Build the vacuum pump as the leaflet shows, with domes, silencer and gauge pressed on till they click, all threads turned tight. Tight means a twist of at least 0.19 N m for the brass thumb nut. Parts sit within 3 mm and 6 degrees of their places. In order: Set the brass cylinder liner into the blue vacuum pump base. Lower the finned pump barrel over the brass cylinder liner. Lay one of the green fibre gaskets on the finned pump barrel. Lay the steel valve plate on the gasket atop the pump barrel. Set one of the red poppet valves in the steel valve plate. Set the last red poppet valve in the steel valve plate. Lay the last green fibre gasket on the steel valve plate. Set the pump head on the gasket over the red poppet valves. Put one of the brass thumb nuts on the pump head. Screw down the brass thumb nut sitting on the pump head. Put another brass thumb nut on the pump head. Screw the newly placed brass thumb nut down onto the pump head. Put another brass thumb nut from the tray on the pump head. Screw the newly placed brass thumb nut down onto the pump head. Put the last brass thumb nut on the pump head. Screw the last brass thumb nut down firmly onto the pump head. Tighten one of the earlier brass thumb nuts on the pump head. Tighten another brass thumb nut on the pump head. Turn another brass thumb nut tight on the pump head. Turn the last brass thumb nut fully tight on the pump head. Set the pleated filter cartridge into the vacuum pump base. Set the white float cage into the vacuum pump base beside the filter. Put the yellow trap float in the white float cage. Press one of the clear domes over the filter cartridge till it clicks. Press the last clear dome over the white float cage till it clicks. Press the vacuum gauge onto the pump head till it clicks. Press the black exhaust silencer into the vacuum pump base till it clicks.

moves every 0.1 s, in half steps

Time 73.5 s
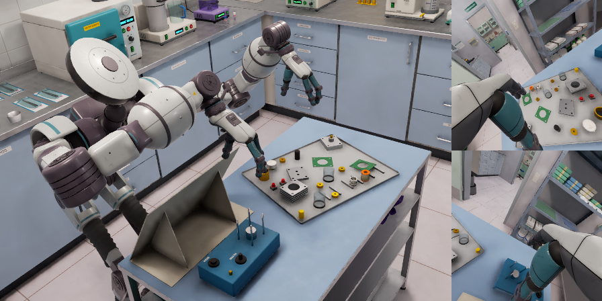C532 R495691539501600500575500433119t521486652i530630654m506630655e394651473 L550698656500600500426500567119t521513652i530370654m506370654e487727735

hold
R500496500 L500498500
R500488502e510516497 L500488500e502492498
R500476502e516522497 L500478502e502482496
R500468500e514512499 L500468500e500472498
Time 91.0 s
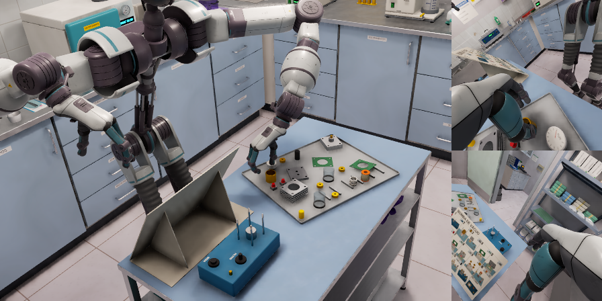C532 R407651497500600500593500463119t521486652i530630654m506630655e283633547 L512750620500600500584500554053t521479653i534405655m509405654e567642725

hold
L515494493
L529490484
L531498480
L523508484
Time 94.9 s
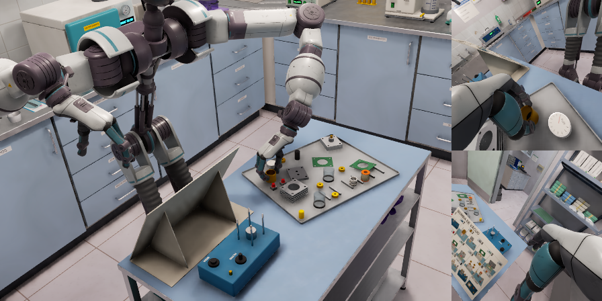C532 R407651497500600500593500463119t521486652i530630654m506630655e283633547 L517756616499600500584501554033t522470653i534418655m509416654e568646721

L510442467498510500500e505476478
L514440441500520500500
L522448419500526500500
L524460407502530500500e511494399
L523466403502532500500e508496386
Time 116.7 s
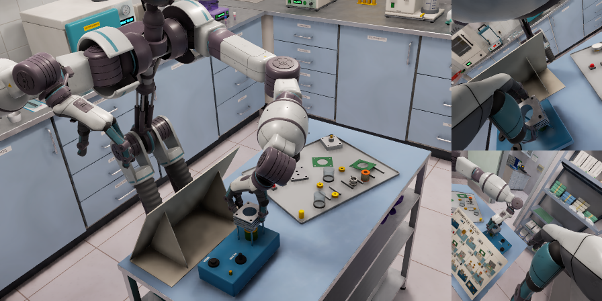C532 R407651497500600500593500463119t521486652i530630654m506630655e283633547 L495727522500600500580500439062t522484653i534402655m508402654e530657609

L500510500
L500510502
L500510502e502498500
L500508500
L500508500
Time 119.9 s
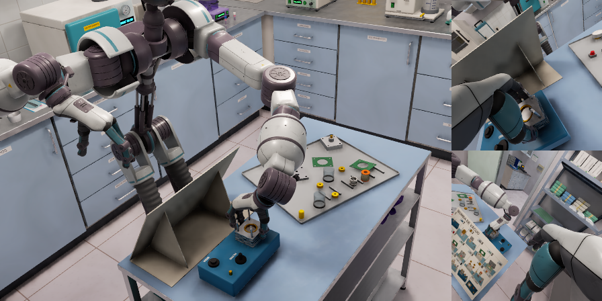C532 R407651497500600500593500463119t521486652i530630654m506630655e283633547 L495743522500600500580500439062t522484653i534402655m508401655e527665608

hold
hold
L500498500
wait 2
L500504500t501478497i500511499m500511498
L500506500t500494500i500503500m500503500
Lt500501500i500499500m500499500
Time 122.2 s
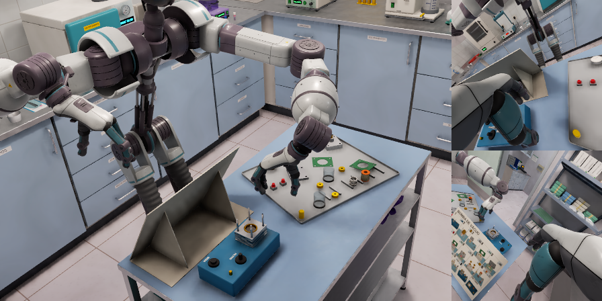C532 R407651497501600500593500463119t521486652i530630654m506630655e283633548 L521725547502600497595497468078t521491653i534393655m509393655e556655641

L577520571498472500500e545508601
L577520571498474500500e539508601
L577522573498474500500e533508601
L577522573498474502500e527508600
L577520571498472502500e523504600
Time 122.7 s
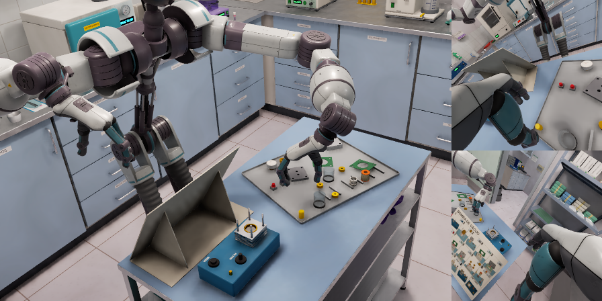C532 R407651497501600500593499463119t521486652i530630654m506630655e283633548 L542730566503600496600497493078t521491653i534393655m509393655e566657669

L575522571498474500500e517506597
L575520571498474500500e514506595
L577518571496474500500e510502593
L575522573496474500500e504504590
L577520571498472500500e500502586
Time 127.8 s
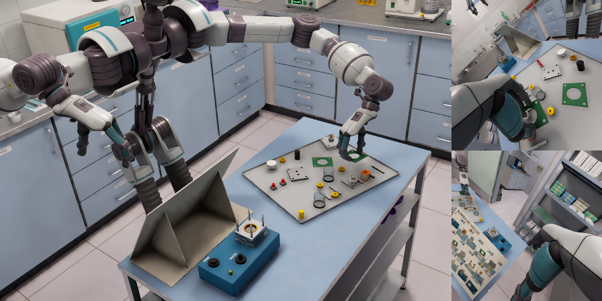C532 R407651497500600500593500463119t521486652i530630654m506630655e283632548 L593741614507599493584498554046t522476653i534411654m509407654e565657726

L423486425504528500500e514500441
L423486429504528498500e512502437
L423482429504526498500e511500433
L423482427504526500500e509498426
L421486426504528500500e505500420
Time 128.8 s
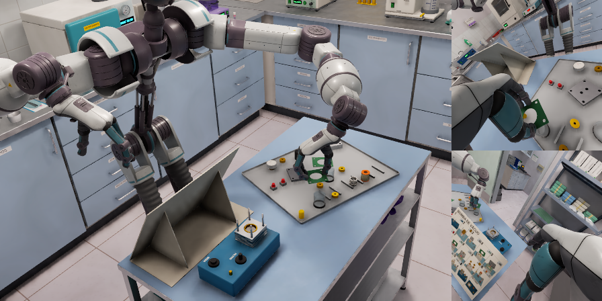C532 R407651497500600500593500463119t521486652i530630654m506630655e283633547 L553732576506600497600494508046t522476653i534411654m509407654e568657684

L423488427504528500500e485498401
L421488426504526500500e479498400
L423482427504526498500e473494400
L423484429504528498500e467494397
L423490429504528500500e463498395
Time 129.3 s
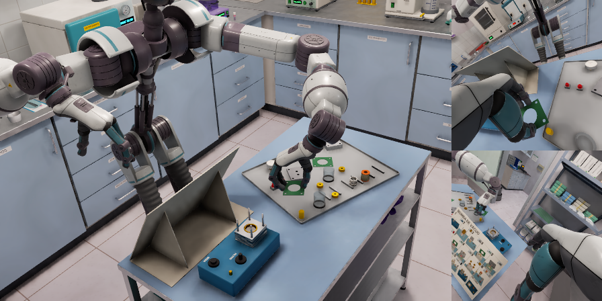C532 R407651497500600500593500463119t521486652i530630654m506630655e283633547 L530728555506600500598494479046t522476653i534411654m509407654e562656656

L423484427504526500500e457496397
L423484427504526500500e449494396
L423482427502526500500e443492396
L421486426502526500500e435494397
L421488428504526500500e427494399
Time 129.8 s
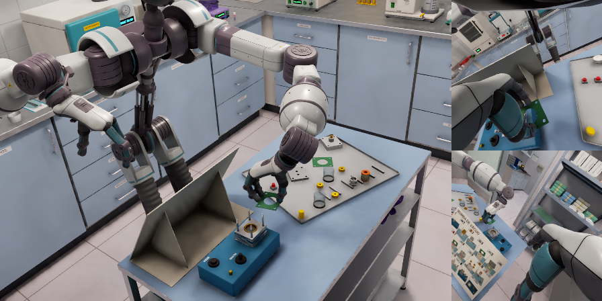C532 R407651497500600500593500463119t521486652i530630654m506630655e283633547 L509724535505600502590496456046t522476653i534411654m509407654e548655628

L425488431504526500500e422494402
L432494435502524500500e422496412
L447502450502520500500e434500433
L464504467500514500500e453500455
L483510485
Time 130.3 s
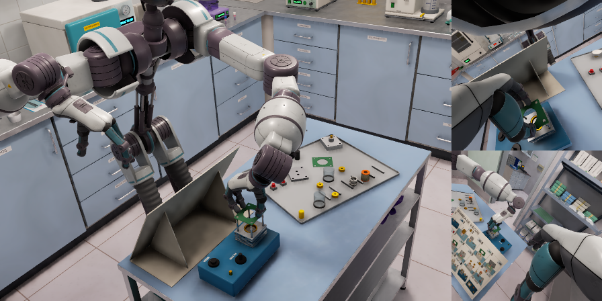C532 R407651497500600500593500463119t521486652i530630654m506630655e283633547 L494724522505600504580499440046t522476653i534411654m509407654e529654607

L498504496
L502506502
hold
hold
hold
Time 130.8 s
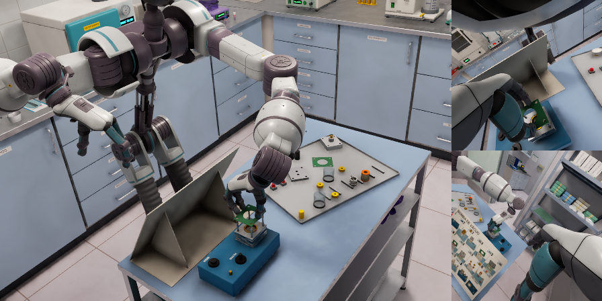C532 R407651497500600500593500463119t521486652i530630654m506630655e283633547 L494725521505600503580498440046t522476653i534411654m509407654e528655607

L500502500
L502506502500502502500
L502510502
L502510500500502502500
L500510498
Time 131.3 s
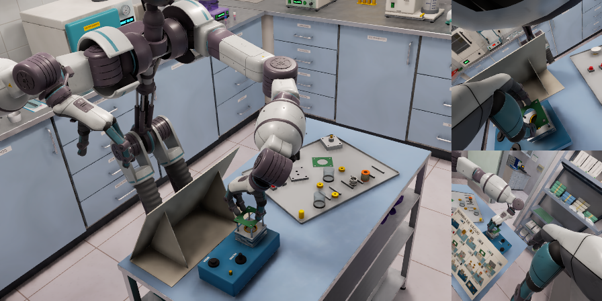C532 R407651497500600500593500463119t521486652i530630654m506630655e283633547 L494727522503600503579499439046t522476653i534411654m509407654e528656607

L500510500
L500512500
L500512500
L500512500
L500512500t500497500
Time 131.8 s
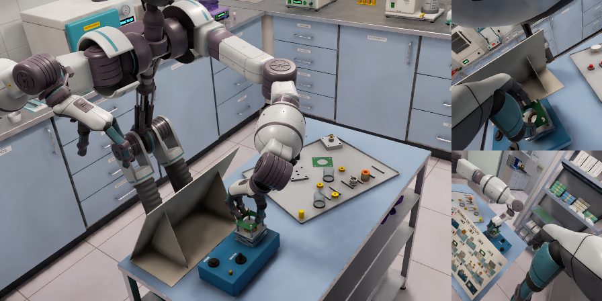C532 R407651497500600500593500463119t521486652i530630654m506630655e283633547 L494730522503600503579499439041t522473652i534411654m509411653e528658607

L500512500t500494500i499505499m500503500
L498510500
L498510500t499502501i500500501m500499501
L500506500t499500501i501501501m500501501
Lt500498501i501503501m500503501
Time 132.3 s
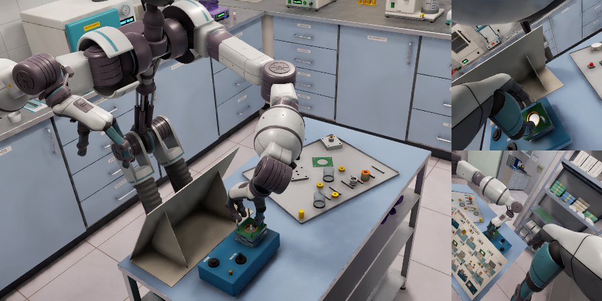C532 R407651497500600500593500463119t521486652i530630654m506630655e283633547 L494732522503600503579499439037t521471653i534414655m509413654e527659607

Lt500496500i500506500
L500500500t500495500i500506500m500505500
Lt500495500i500506500m500505500
Li500506500m500505500
Lt500496500i500506500m500505500
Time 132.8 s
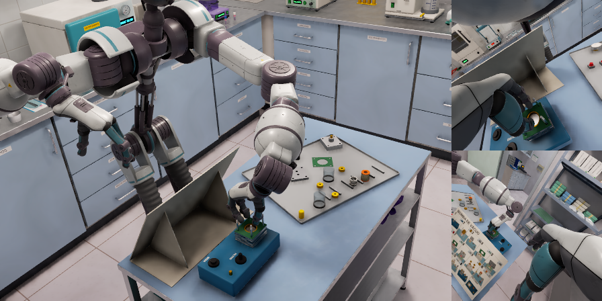C532 R407651497500600500593500463119t521486652i530630654m506630655e283633547 L494732522503600503579499439021t522464653i534423655m509421655e527659607

Lt500496500i500506500m500505500
Lt500495500i500506500m500505500
Lt500495500i500506500m500505500
Lt500495500i500507500m500505500
Lt499495500i500506500m500505500
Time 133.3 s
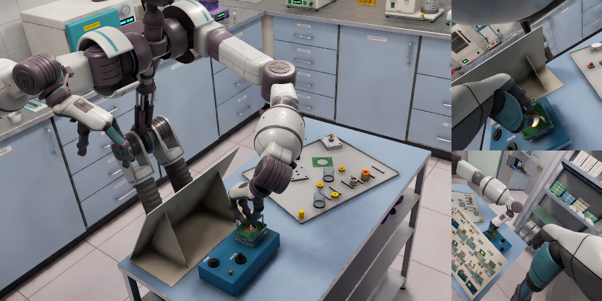C532 R407651497500600500593500463119t521486652i530630654m506630655e283633547 L494732522503600503579499439006t522457653i534433655m509428655e527659607

Lt499495500i500504499m500505500
Lt500499500i500496499m501500500
L500480500t500504500i500490500m500495500
L500456502t500508500i500487500m500490500
L515444519500496500500t500511500i500488500m500489500
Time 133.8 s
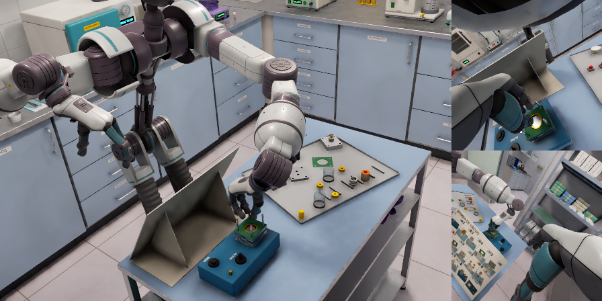C532 R407651497501600500593500463119t521486652i530630654m506630655e283633547 L494726522504600503579499439014t521459653i534425654m509424655e528657607

L535448543500490500500t500511500i500488500m500489500e559474550
L558470564498482502500t500512500i500489500m500489500e579484576
L571498577498480502500t500512500i500489500m500489500e584500592
L572520585500478502500t500511500i500489500m500489500e579514600
L568526587500478502500e571516603
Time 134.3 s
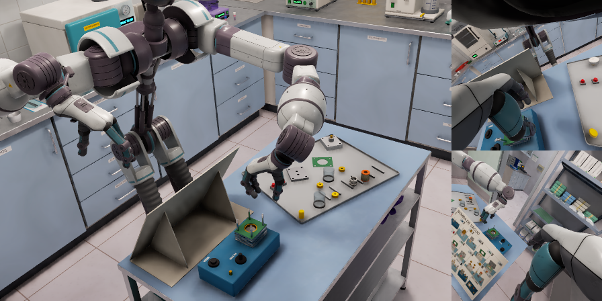C532 R407651497501600500593500463119t521486652i530630654m506630655e283633548 L510723541503600502589498454049t521477653i534407655m509407655e547655628

L564524587500478502500e563514607
L560528588500478502500e555516608
L554534590500478502500e549518610
L552534592500478502500e543516609
L550536594500478502500e537514611
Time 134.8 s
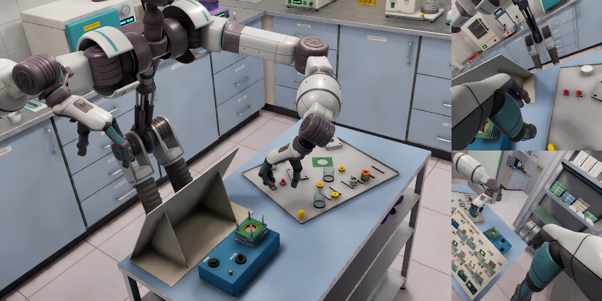C532 R407651497501600500593500463119t521486652i530630654m506630655e283633548 L526731565502600501596498473054t521479653i534405655m509405655e562659657

L548534593500480502500e530514612
L542534595500480500500e524512614
L537536597500478500500e518510616
L533536599500478502500e510508615
L531540598500480502500e504510615
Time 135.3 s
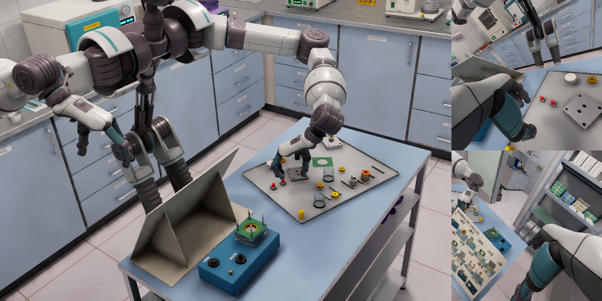C532 R407651497501600500593499463119t521486652i530630654m506630655e283633548 L536741591501600501600499493054t521479653i534405655m509405655e568662689

L527544598498480502500e500508612
L523546598500480502500
L522542594500482502500
L518542587500482502500
L515534571500486500500
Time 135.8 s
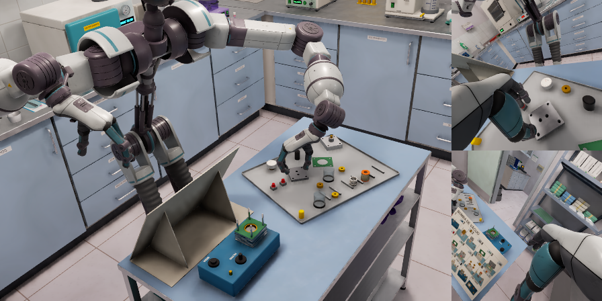C532 R407651497501600500593500463119t521486652i530630654m506630655e283633548 L542753616500600500599500511054t521479653i534405655m509405655e566664718

L511524551500490500500e490494551
L506512526500494500500
L501504508
hold
hold
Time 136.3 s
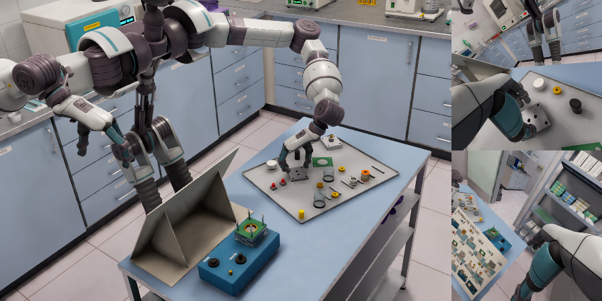C532 R407651497500600500593500463119t521486652i530630654m506630655e283633547 L543755621500600500599500514054t521479653i534405655m509405655e564663725

L502510500
L502522500
L500524498
L500518498
L500512500
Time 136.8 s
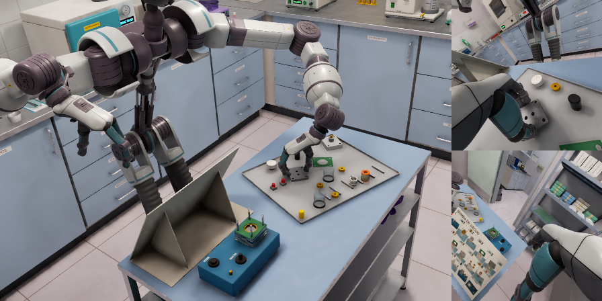C532 R407651497500600500593500463119t521486652i530630654m506630655e283633547 L543760621500600500599500514054t521479653i534405655m509405655e564665724

hold
hold
L500502500t500495500i500503500
Lt500494500i500505500
Lt500494500
Lt500495500i500505500
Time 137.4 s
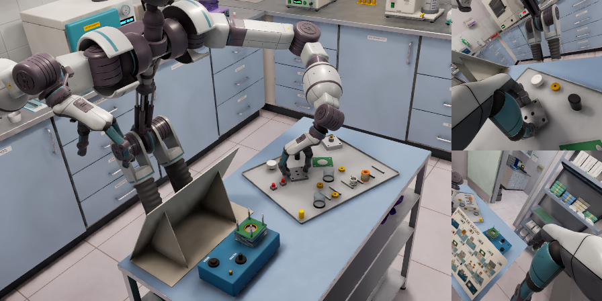C532 R407651497500600500593500463119t521486652i530630654m506630655e283633547 L543760621500600500599500514048t521475653i534408655m509404655e564665724

Lt500495500i500505500
Lt501500500i500505500
Li500505500
Lt502488498i499506499m500506499
Lt503475494i498511497m500512497
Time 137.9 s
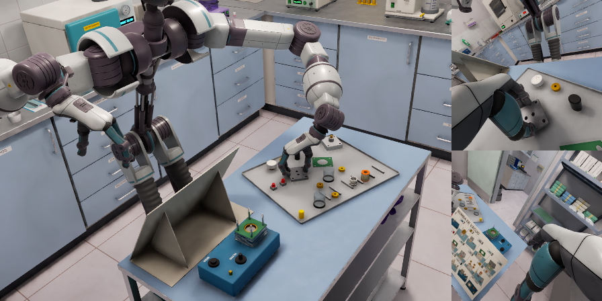C532 R407651497500600500593500463119t521486652i530630654m506630655e283633547 L543760621500600500599500514046t521475654i534411655m509406654e564665724

Lt504464490i498516496m499515496
hold
Li498516496
L500500500t505465490
L500480500
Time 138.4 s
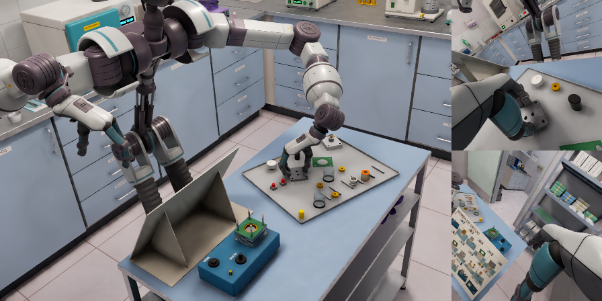C532 R407651497500600500593500463119t521486652i530630654m506630655e283633547 L543760621500600500599500514045t519474654i534411655m509406654e564666724

L498456494
L494434468500506500500e510476477
L488428441500512500500e516478445
L484438417500516500500e518488417
L480454404502518500500e515498399
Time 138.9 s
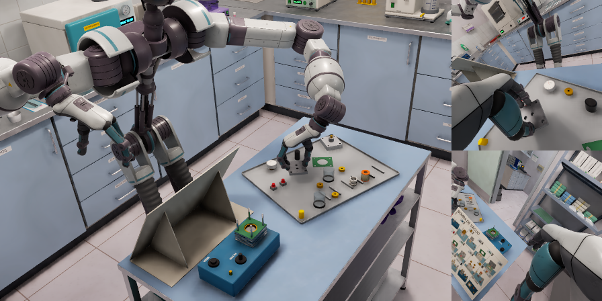C532 R407651497500600500593500463119t521486652i530630654m506630655e283633547 L541745610500600500600500507045t519474653i534411655m509406655e567661714

L479460398500520500500e510498388
L475460400500520500500e504494388
L471462404500520500500e500494388
L466462405500520498500e496494389
L464462405500520498500e489492391
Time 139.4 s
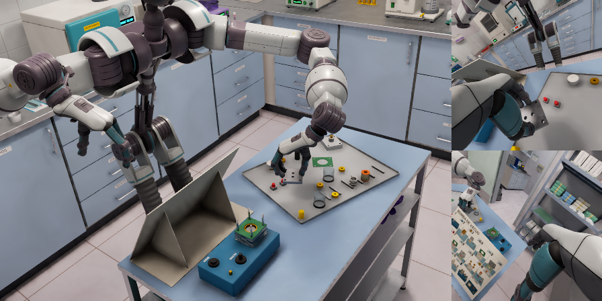C532 R407651497500600500593500463119t521486652i530630654m506630655e283633547 L534736584500600501599500488045t519474653i534411655m509406655e568661684

L463460403498520500500e483488391
L458462407498520500500e477486390
L454464409500520500500e471486392
L450464410500518498500e465486393
L446466412500518498500e461486395
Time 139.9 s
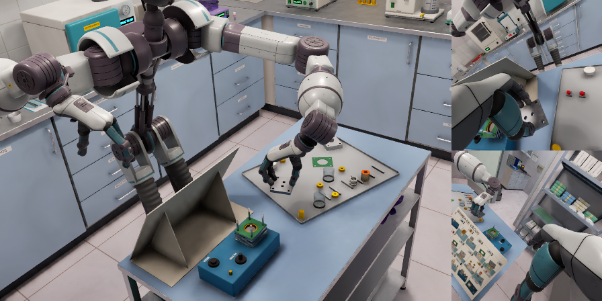C532 R407651497500600500593500463119t521486652i530630654m506630655e283633547 L523726558500600501595501470045t519474653i534411655m509406655e561658654

L442470414498520500500e455486397
L440476414498522500500e447488396
L436482415498522498500e439490398
L434490417500520498500e433494399
L433496421500518500500e428494405
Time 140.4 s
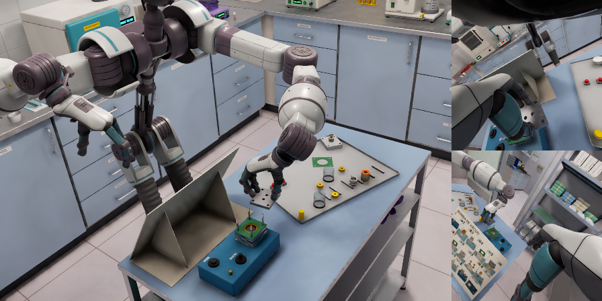C532 R407651497500600500593500463119t521486652i530630654m506630655e283633547 L508721537500600501588500453045t519474653i534411655m509406655e545655625

L437500428498518500500e428496415
L452498445498514498500e440496436
L466500466498510498500e459498457
L485502483e479500481
L496500496e494500494
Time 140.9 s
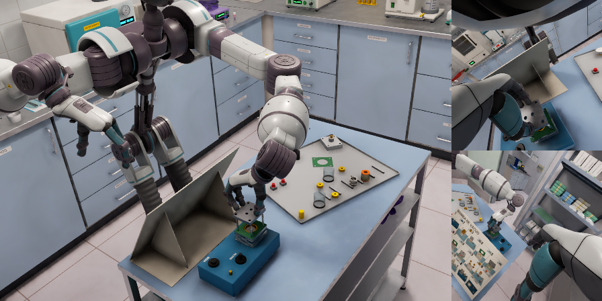C532 R407651497500600500593500463119t521486652i530630654m506630655e283633547 L494722522500600501581500442045t518474653i534411655m509406655e531655610

L502502502e502500500
hold
hold
hold
hold
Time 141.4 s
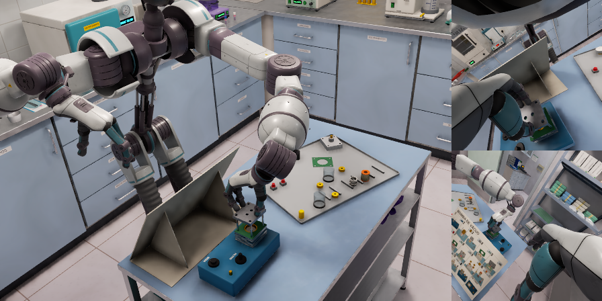C532 R407651497500600500593500463119t521486652i530630654m506630655e283633547 L494722522500600500581500442045t518474653i534411655m509406655e531655610

hold
hold
L502500502500498502500
L502504502500496502500
L502508502
L502508502
